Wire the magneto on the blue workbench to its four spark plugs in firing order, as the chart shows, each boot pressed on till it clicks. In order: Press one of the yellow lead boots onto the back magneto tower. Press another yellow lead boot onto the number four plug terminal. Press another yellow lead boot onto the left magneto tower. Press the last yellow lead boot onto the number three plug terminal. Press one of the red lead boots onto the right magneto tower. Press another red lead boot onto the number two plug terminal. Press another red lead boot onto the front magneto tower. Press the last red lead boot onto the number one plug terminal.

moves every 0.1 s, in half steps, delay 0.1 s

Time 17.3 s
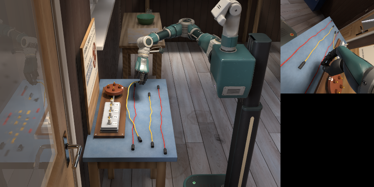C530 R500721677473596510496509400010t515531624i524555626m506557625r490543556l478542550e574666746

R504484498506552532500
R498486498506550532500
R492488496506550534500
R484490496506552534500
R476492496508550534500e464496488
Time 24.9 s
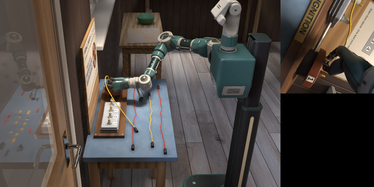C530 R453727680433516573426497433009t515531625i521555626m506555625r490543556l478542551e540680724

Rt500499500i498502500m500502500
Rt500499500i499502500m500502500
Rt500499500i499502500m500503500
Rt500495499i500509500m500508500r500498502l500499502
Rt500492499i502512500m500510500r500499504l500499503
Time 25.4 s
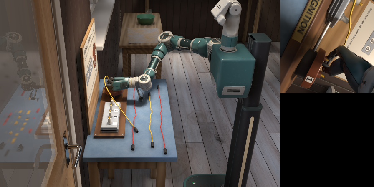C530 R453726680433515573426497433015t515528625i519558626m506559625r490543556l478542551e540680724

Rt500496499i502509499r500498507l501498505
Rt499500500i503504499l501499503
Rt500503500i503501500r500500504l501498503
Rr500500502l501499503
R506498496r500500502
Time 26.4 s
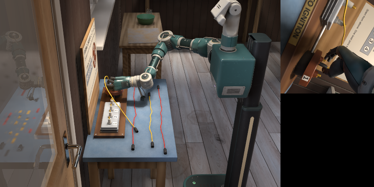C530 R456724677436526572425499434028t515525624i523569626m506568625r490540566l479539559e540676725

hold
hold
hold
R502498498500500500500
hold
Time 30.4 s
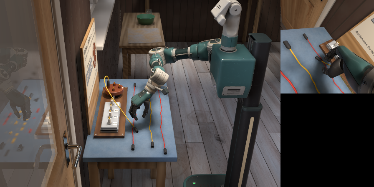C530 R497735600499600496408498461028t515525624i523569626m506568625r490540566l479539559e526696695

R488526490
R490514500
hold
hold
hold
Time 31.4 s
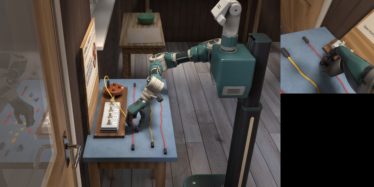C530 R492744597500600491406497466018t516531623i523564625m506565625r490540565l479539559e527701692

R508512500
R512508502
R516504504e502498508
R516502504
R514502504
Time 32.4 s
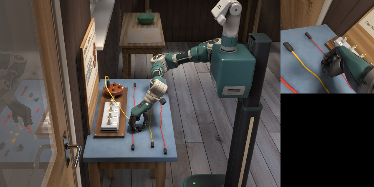C530 R496747599499600491406496466023t515528624i523566625m506566625r490540566l479539560e528703694

R502506498
Rt501498501
hold
Rt501498501
hold
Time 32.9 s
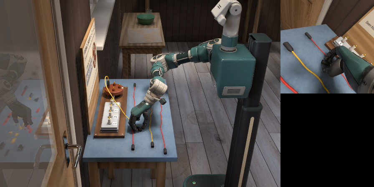C530 R496747599500600491406497466023t515528624i523566625m506566625r490540566l479539560e528703694

Rt501497501
Rt501501500i500498500m500498500
R502504498t500504500i500496500m500496500
hold
Rt500505500i500496500m500496500
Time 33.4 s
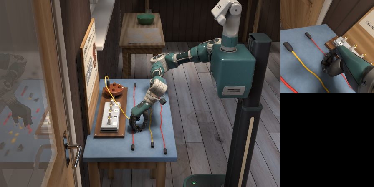C530 R496747599500600491406497466019t515529625i523563625m506563625r490540566l479539560e528703694

Rt500506500i500496501m500496501
Ri500496500m500496500
Rt500506500i500495500m500495500
Rt500502499i500494499m500500499
Ri500495500m500501500
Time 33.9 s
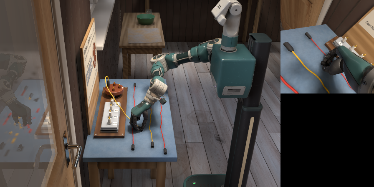C530 R496747599500600491406497466012t515531625i524557626m506559626r490540566l479539560e528703694

Rt501508498i500499499m500497499
R502504500t501514496i499497498m500494498r500501498l500500498
Rt502519495i499495497m500492497r500500497l501500497
Rt502518495i498493498r500500497
R502500498r500500497l501501497
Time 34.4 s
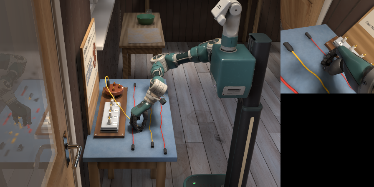C530 R496747599500600491406497466010t515533625i524557625m506559625r490540563l479539557e528703694

R502482498i498492497m499492497r500500497
R500460498502500502500t501516495r500500497l501501498
R498438500516500506500r500500497l500500498
R496424502532500508500e462434456
R492420502546502512500r500501497l500500498e456416434
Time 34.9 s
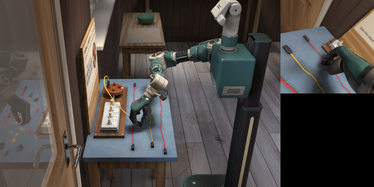C530 R495735600496600502406497466010t515534625i523558625m506559626r490540559l479540554e524695690

R490424504556500516500e460410422
R490436508558494520500
R488450516556488524500m500492496r499501499l500501499
R486466528554484526500
R484476534552480528500
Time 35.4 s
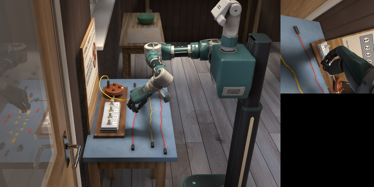C530 R491719605476584548409498458009t515534625i523558625m506559625r490542557l478541552e517675675

R482488540550478528500r500501499l500501499
R480498544550478530500e500456500
R476504544550478530500
R474504542548476528500
R470506546538468526500
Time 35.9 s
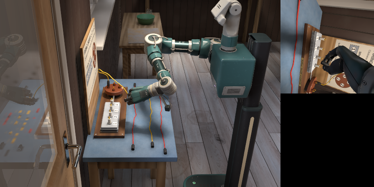C530 R483717618445545571421499439009t515534625i523558625m506559625r490542556l478542551e517664675

R464506550526458524500
R456506554516450520500e524466592
R452506556512444516500e537478622
R446506556510442516500e551512644
R446508556508444514500e565538646
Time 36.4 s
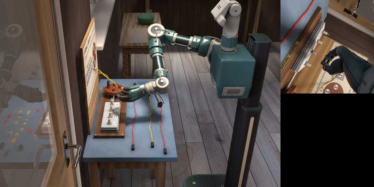C530 R469717631412521543456500410009t515534625i523558625m506559625r490542556l478542551e525660701

R454514546506462510500e558546610
R468516530504482504500t500516495r500501500e538548562
R482512510500494502500e518534528
R492508502e510524516
R500504500
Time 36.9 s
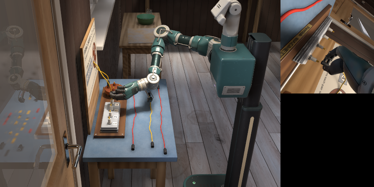C530 R461721638405516527473501404009t515534625i523557625m506558625r490543556l478542551e533669717

hold
hold
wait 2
R500502502
R500506506
R500510506
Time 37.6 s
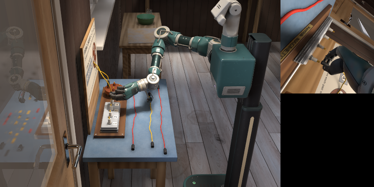C530 R461721639405516527473501404009t515534625i523557625m506558625r490543556l478542551e534670718

R502514500
R502510496
R502504496
hold
hold
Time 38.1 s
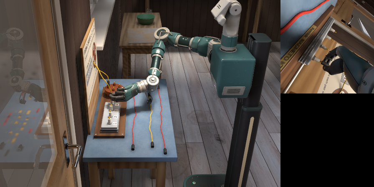C530 R461724640405516527473501404009t514534625i523557625m506559625r490543556l478542551e534672718

hold
R502504502t502523491i498489496m499488494
R504510504t503529488i498486495m499485493
R504514504
R504518504i498485494m500485492
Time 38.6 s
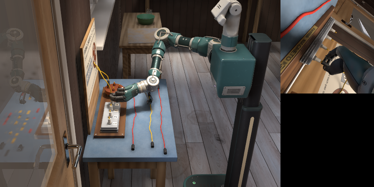C530 R461725640405515526473501404009t514535625i524558626m505558625r490543556l478542551e534673718

R504518504
R504516504
R502514504
R500514504
R500512504t506528488
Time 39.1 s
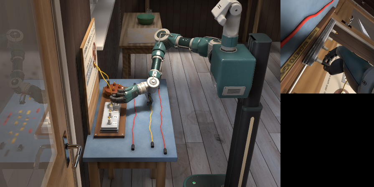C530 R461726640405515526474500404008t512535624i524557625m506559625r490543556l478542551e534674718

R498512504
R500512504
R502512504
R502506502500502498500
R500498500t507528488
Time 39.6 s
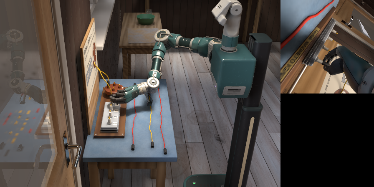C530 R461726640405515526473500404008t512535624i524557625m506559625r490543556l478542551e534675718

R500494500
R500492500
hold
hold
R500494500t505528488i496485493
hold
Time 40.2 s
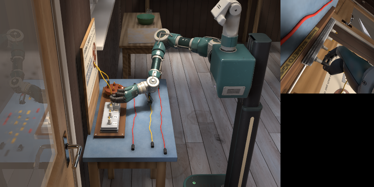C530 R461726640405516527473501404008t514535625i525557625m506558625r490543556l478542551e534674718

hold
Rt502515495i498492497m500492496
Rt499500500i501500500m500500501
Rt500499500i501501500m500501500
Rt499499500i500501500m499502500
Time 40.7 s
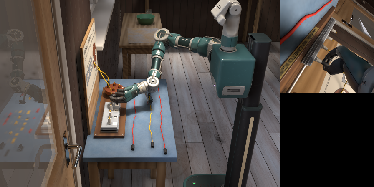C530 R461725640405516527473501404011t515533625i525559625m507559626r490543556l478542551e534674718

Rt499499499i499501499m500502499
Rt499498500i500502500m500502500
Rt500492500i500509500m500508500r500498503l500499503
Rt500493500i499509500m500507500r500497504
Ri499506500r500498506l501498506
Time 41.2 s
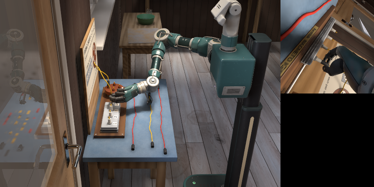C530 R461725640405516527473500404023t514528625i525565625m506565625r490542558l478541552e534674718

Rt500499500l500499503
Rl500500503
Ri500499500r500500502l500500502
Rr500500502
Rr500500502
R508500498r500500502l501500501e500498500
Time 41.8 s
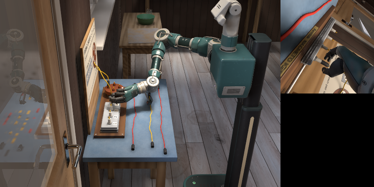C530 R461725640405516527473500404028t514525625i524568625m506568625r490540564l478540558e534674718

R520500498e502494504
R536498496
R552496496r500500501l500499501
R558488498496500486500
R558476500492500466500
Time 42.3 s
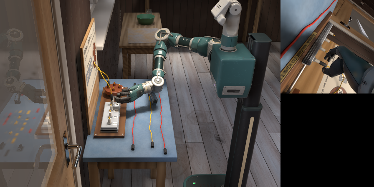C530 R471724640406520527473500404028t514525625i524568625m506568625r490540566l479539560e536673720

R556470506488502448500
R554474516486502438500e542414538
R548480524484500436500e550408534
R540486528482500434500
R528490524486498442500
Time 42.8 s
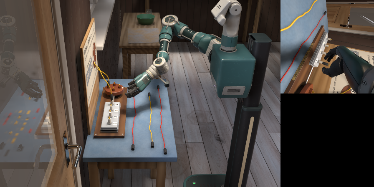C530 R485721644430569521473501404028t514525625i524568625m506568625r490540566l479539560e547652729

R518494518492492462500
R514498514498488476500
R514502514500488480500
R512502514502488480500e510432474
R512502516502486480500e508446476
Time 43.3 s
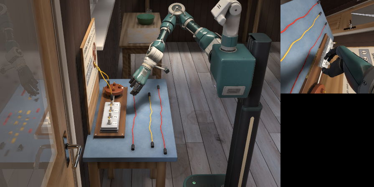C530 R490721648449585512484504401028t514525625i524568625m506568625r490540566l479539560e553636727

R510500516502486482500e510474492
R510502514502486484500e508510512
R512504512500486486500e508540528
R512504510500484484500e508556536
R514504512502484484500e506558532
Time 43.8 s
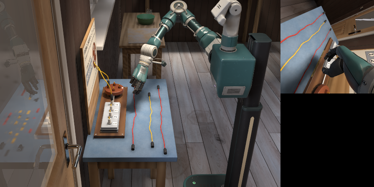C530 R492722653460592506498506400028t514525625i524568625m506568625r490540566l479539560e555639730

R512504512502484484500e504552526
R514508522502476476500e496562520
R516512534504462462500e482570510
R516514542504454456500
R516516542502450454500
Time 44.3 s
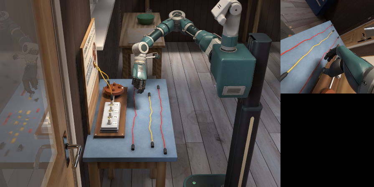C530 R497725660485599501527505404028t514525625i524568625m506568625r490540566l479539560e552654733

R518516540504444466500
R518516542506438482500e464512472
R518516546506434492500e470504474
R516518548506432494500e472508476
R514518548506432494500e472504474
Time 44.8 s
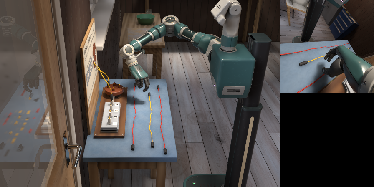C530 R502729673503600502575499434028t514525625i524568625m506568625r490540566l479539560e544658727

R512518548506432496500
R510518546506432496500
R510518546506434496500
R510520538506442496500e486498484
R512520526506454496500
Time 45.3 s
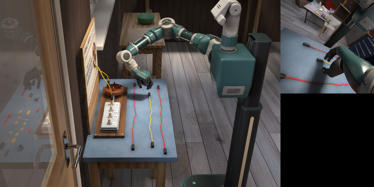C530 R505735685504600507599497487028t514525625i524568625m506568625r490540566l479539560e539659723

R512520510504472498500
R514524498
R512518494502498502500
hold
hold
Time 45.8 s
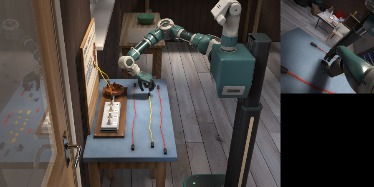C530 R507739686504600509600496500028t514525625i524568625m506568625r490540566l479539560e538660722

hold
R510512496500502500500
R520524494
R522528494500502500500
R518524494500502500500
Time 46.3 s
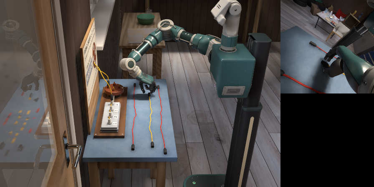C530 R510743685504600509600496499028t514525625i524568625m506568625r490540566l479539560e539662723

R512522494
R506518496
hold
hold
hold
hold
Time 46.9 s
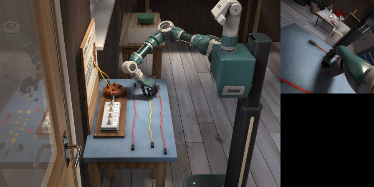C530 R511747685504600509600496498028t515526624i524568625m506568625r490540566l479539560e539664723

Rt500499500
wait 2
Rt500505500i500495500m500495500
R504502500
Ri500495500
R504502498t500506500i500495500m500495500
Rt500506500i500495500
Rt500506500i500495500m500495500
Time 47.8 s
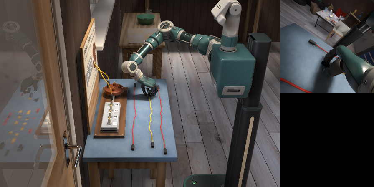C530 R511746685504600509600496498017t515529625i524561625m506562625r490540566l479539560e539664723

Rt500507499i500495500m500495500
Rt500508499i500494500m500495500
Rt500506498i499498499m500499499
Rt501512497i499496498m500497498r500500498l500501498
Rt502517495i498494497m499495497r500500497l501500497
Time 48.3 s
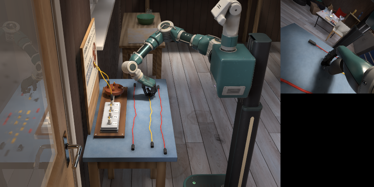C530 R512746685504600509600496498011t515532625i524557626m506559626r490540566l479539560e539664723

Rt502517494m499494497r500500497l501501497
R504498498t502517494i498492497m499492496r500500497l501501497
R504482498m500492497r500500497e502486500
R500466498500504500500t501516495r500500497l500500498
R492458494498516502500m500493497r500500497l500500498
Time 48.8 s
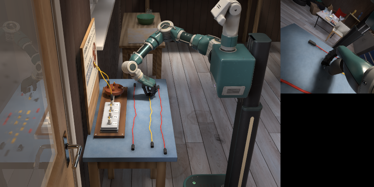C530 R512744685504600509600496498009t515534625i523557626m506558625r490540561l479540555e539662723

R486460488498532502500
R478466484498548504500r500501497l500501498
R472468480496556506500e512494512
R470470478494560506500e518490516
R472470476494562506500r499501499l500501499
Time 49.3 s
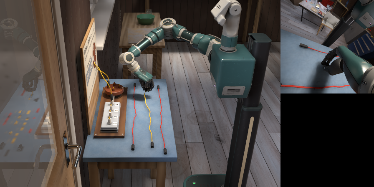C530 R506735681503600504592499461009t515533625i523557625m506558625r490541557l479541552e543659726

R472472478496562506500
R474472478496562508500
R474472478496562508500r500501499l500500499e530494524
R476474480496562508500e532490524
R478476480496560510500e540490528
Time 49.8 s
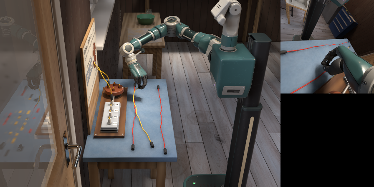C530 R498727675499600500555501416009t515533625i523557625m506558625r490542556l478542551e550658732

R482476480498558516500e542490528
R486478480502556524500e548490530
R488480480506554532500e550486528
R488482480508552534500e544490524
R488484480508550534500e536498520
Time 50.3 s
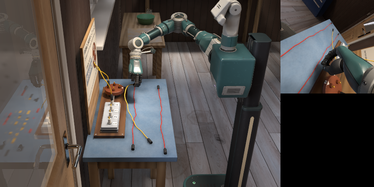C530 R492722671480598507504508400009t515533625i523557625m506558625r490543556l478542551e561654739

R488486480506550534500e526502514
R488486480506548532500e512498506
R486486482506548532500e496494496
R482488484508550532500e478500488
R476492486508552534500e462504480
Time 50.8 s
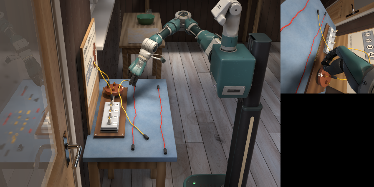C530 R487718667460588527458508410009t515533625i523557625m506558625r490543556l478542551e562653739

R470494490508552534500e448510472
R466498492516540538500e438512462
R464502496530522544500
R460508500542512546500
R454512506546508546500
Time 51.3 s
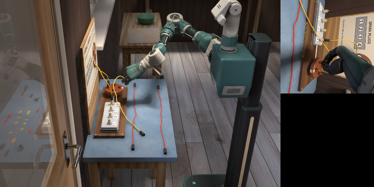C530 R477716667446564555429501429009t515533625i523557625m506558625r490543556l478542551e546657729

R446516510546508544500
R442518514546508544500e446548448
R448518512534504534500m499492496e464552462
R462518508518502518500
R478514506
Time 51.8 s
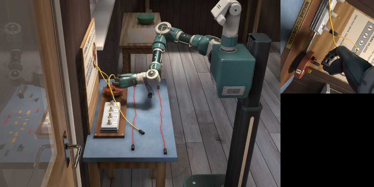C530 R463719671435519574425500434009t515533625i523557625m506558625r490543556l478542551e534667718

R492512502502500502500
hold
hold
hold
hold
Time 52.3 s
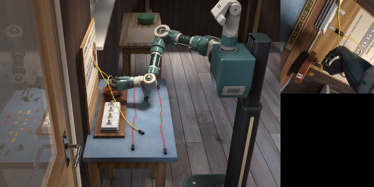C530 R461721672435517574425500434009t515533625i523557625m505558625r490543556l478542551e534668717

hold
hold
hold
hold
R502506500502500500500
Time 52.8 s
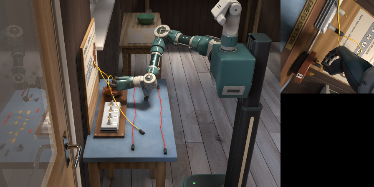C530 R461721672435517574425500434009t515533625i523557625m505558625r490543556l478542551e534668717

R504512502504500500500
R504516500
R504516498
R502510498e506524506
R502504498e508522510
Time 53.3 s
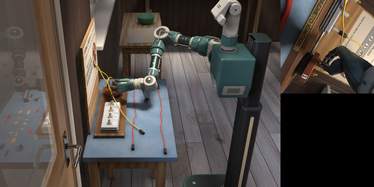C530 R461725672435515574425501434009t514533625i523557625m505558625r490543556l478542551e534671717

Re506512508
hold
hold
hold
hold
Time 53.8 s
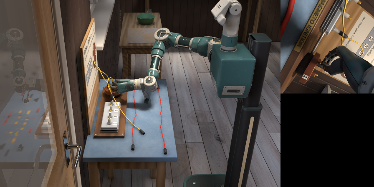C530 R461725672435515574425501434009t514533625i523557625m505558625r490543556l478542551e534673718

hold
hold
hold
hold
hold
